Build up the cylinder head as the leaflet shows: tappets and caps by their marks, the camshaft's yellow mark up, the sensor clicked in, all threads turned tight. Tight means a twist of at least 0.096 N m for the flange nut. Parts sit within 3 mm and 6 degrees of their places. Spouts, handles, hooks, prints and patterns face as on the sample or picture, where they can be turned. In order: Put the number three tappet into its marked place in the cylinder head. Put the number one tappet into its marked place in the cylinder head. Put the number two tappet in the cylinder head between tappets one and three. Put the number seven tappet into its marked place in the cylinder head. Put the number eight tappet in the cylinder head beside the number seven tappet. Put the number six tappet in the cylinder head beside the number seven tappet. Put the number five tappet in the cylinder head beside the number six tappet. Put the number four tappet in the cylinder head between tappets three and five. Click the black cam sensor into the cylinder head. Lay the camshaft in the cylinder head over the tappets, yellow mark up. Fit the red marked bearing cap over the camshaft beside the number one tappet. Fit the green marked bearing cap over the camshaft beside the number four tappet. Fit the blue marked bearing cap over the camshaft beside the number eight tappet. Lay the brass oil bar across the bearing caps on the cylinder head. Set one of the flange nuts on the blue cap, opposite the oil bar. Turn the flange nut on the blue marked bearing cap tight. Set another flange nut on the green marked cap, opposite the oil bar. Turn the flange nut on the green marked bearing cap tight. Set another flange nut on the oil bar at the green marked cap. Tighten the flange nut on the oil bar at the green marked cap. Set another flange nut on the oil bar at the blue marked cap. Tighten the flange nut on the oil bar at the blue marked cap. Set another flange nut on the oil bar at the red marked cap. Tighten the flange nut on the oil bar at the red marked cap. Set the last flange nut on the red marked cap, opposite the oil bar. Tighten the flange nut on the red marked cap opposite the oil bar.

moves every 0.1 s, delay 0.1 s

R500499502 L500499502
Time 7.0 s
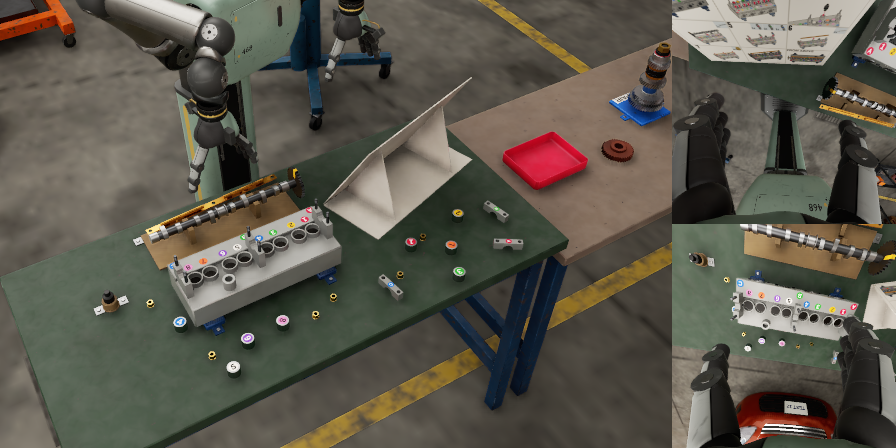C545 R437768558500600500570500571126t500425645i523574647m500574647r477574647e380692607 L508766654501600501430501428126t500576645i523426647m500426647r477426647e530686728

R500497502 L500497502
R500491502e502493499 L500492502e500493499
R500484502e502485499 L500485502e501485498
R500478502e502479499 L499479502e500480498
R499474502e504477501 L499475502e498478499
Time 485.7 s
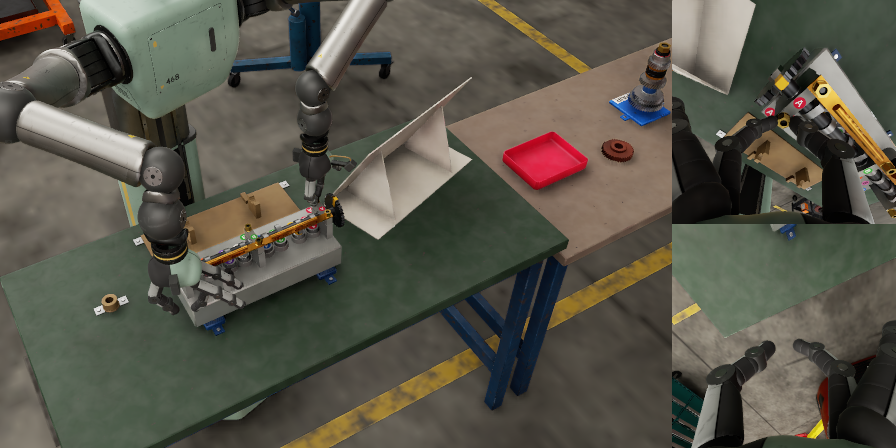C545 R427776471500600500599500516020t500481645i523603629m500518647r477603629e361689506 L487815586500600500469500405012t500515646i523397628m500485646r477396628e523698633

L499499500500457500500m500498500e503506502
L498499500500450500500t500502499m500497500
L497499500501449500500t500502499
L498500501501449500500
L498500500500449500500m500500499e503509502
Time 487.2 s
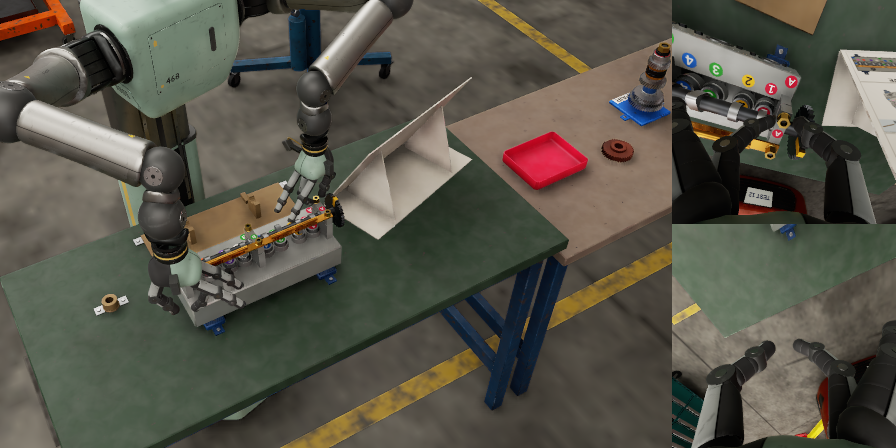C545 R427776471500600500599500516020t500481645i523603629m500518647r477603629e361689506 L487815586500600500563500578020t500520645i523398629m500482646r477397629e528711637

L498500501501470500500
L498499500
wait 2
Lt500497501i500499499m500502501r500499499
Lt500493499m500506498
hold
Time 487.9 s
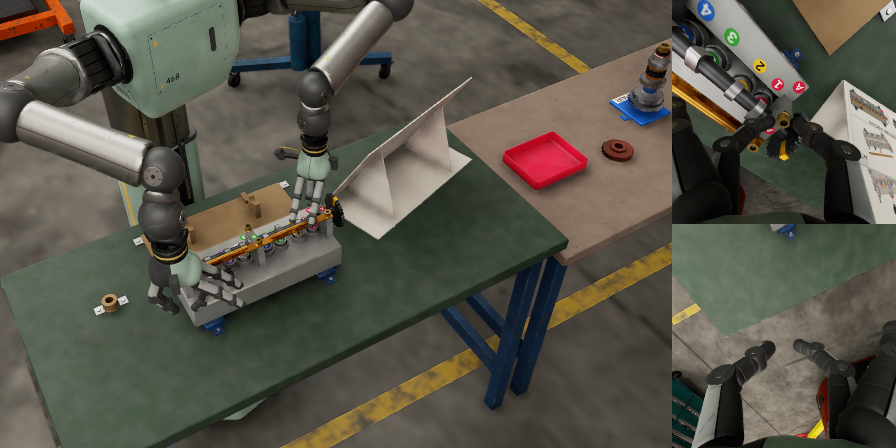C545 R427776471500600500599500516020t500481645i523603629m500518647r477603629e361689506 L487815586500600500531500595019t500519645i523397629m500482647r477397629e528712637

Lt500492498m500506498
Lt500492498m500505498
Lm500505498
Lm500506498
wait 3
L498500499499522500500
L498500499499544500500
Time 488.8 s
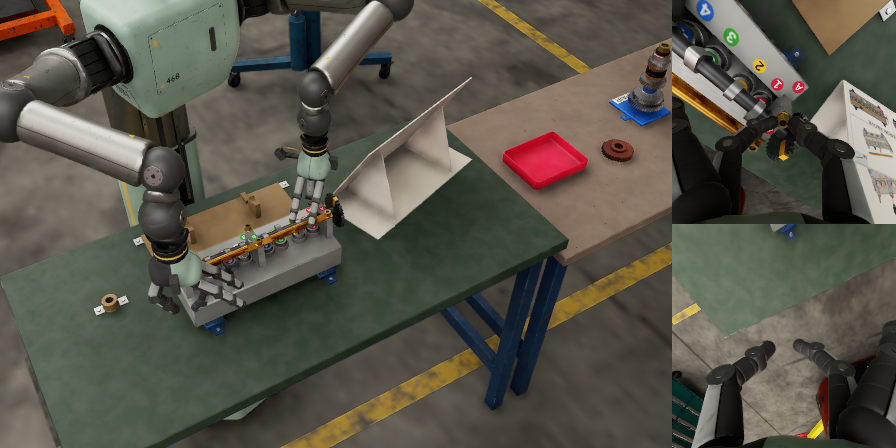C545 R428776471500600500599500516020t500481645i523603629m500518647r477603629e361689506 L487815586500600500531500595010t500513645i523397628m500486646r477396628e528712637

L498499500500552500500e498493498
L498500500500553499500
L498500499500554499500e497492496
L497499500500553500500
L497499500500553500500
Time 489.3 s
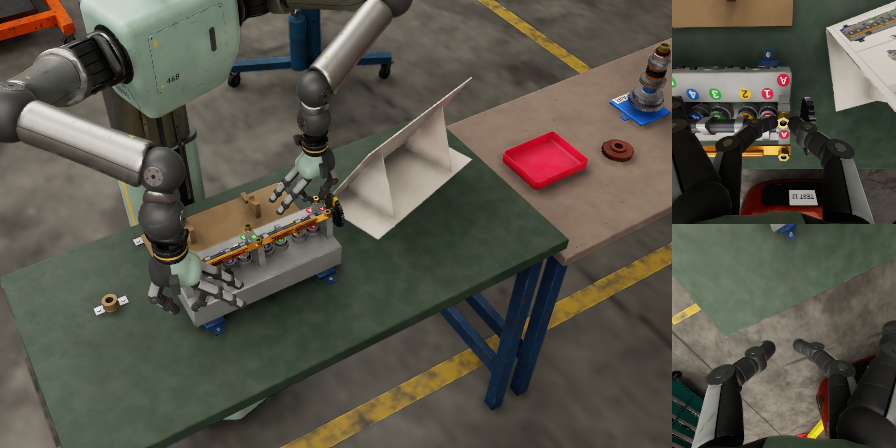C545 R428776471500600500599500516020t500481645i523603629m500518647r477603629e361689506 L487815586501600500595499533010t500513645i523397628m500486646r477396628e527709636

L498500500500552500500e497492497
L498500500500552500500
L498499500500553500500
L498500501500554500500e497494497
L498500501499553500500
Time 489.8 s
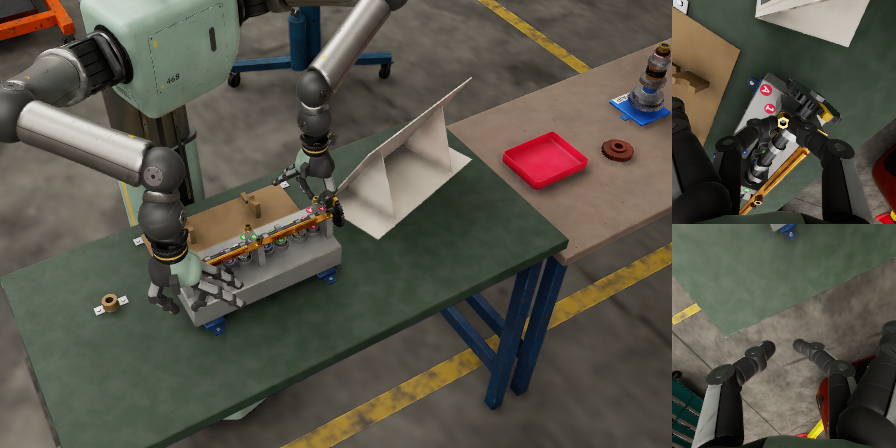C545 R427776471500600500599500516020t500481645i523603629m500518647r477603629e361689506 L487815586500600500578500438010t500514645i523397628m500486646r477396628e525704635

L498499501499553499500
L498499501500552499500e495492495
L498499501500552499500
L498499501500549500500
L499499501500531500500
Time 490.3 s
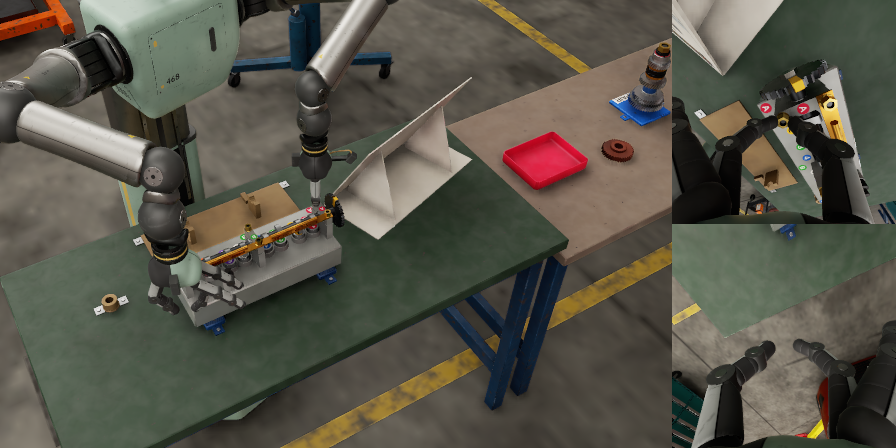C545 R427776471500600500599500516020t500481645i523603629m500518647r477603629e361689506 L487815586501600500490500401010t500514645i523397628m500486646r477396628e523699633

hold
hold
hold
Lt500497499m500503499
L499500501500497500500t500500499m500501500
L499499501500494500500t500501500m500499500e499500499
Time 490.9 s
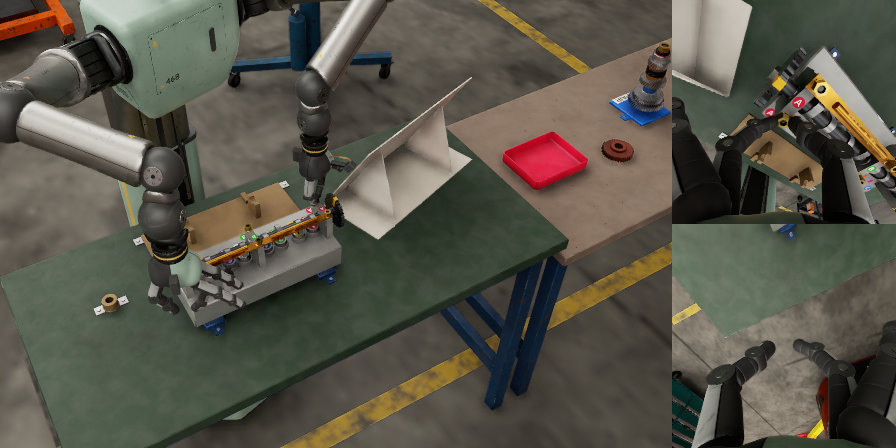C545 R427776471500600500599500516020t500481645i523603629m500518647r477603629e361689506 L487815586500600500463500407010t500514645i523397628m500486646r477396628e523698633

L499499501500488500500
L498500500500470500500t500501500m500498500
L498500500501452500500m500498500
L499500500501443500500t500502500m500497500e504511502
L498500500500441500500t500502499m500498500
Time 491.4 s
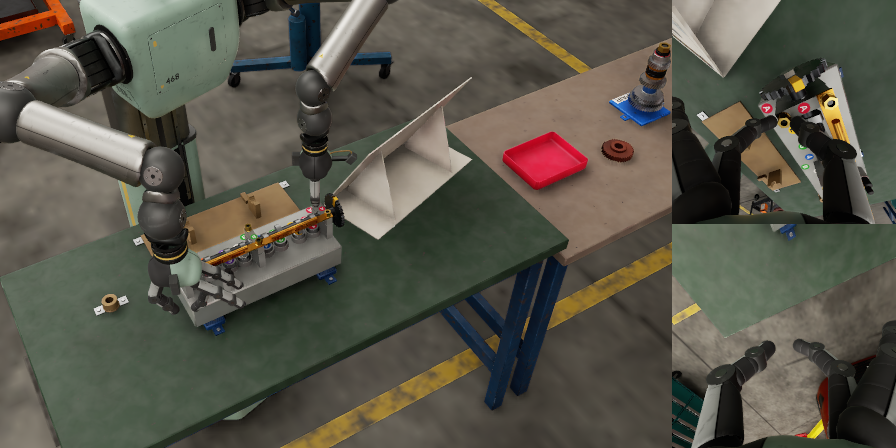C545 R427776471500600500599500516020t500481645i523603629m500518647r477603629e361689506 L487815586500600500507500400015t500517646i523397628m500484646r477396628e524700634

L498499500500441500500m500499500
L498499501500442500500t500503499e504510503
L498500500500441500500t500502500i500501501r500501501
L498500500501442500500
L498500500501441500500e503510501
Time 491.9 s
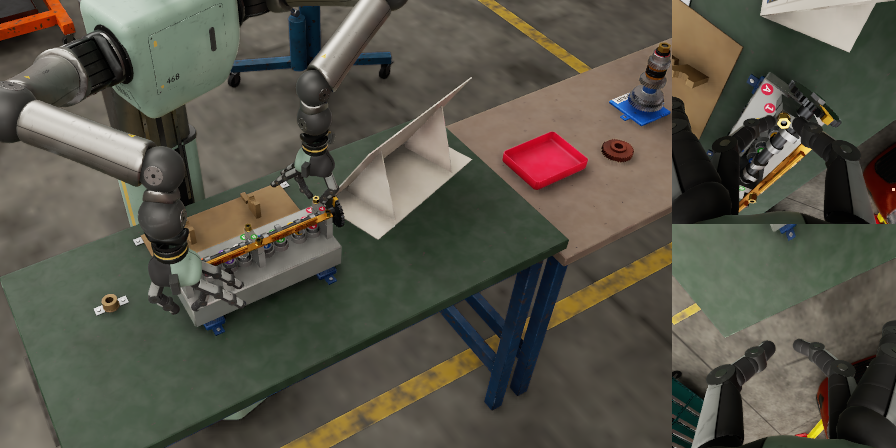C545 R428775471500600500599500516020t500481645i523603629m500518647r477603629e361689506 L487815586500600500592499462019t500519645i523397628m500483646r477396628e526705636

L498499500500442500500m500500501
L498499500500442500500
L498500500500442500500e503509503
L499500500500441500500
L498499500500446500500
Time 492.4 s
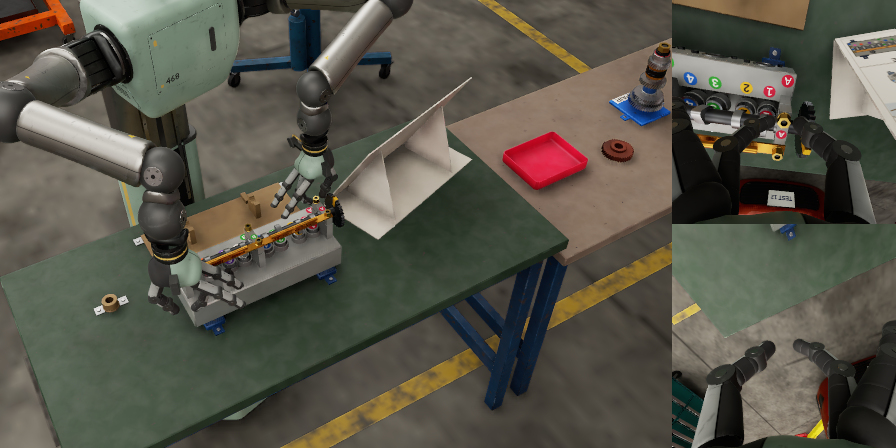C545 R427776471500600500599500516020t500481645i523603629m500518647r477603629e361689506 L487815586500600500575500566020t500520645i523397629m500482647r477397629e528710637

L498500500500466500500
L498500500500488500500
hold
hold
hold
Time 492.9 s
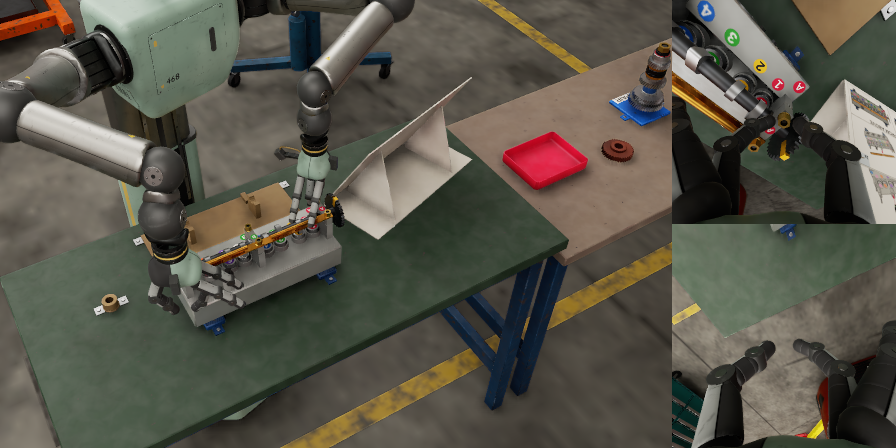C545 R427776471500600500599500516020t500481645i523603629m500518647r477603629e361689506 L487815586500600500532500595020t500520645i523398629m500482647r477397629e528713638

hold
Lt500493499i500499499m500506498r500499499
hold
hold
Lt500494499m500506498
Lt500494499
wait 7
L498500499
hold
hold
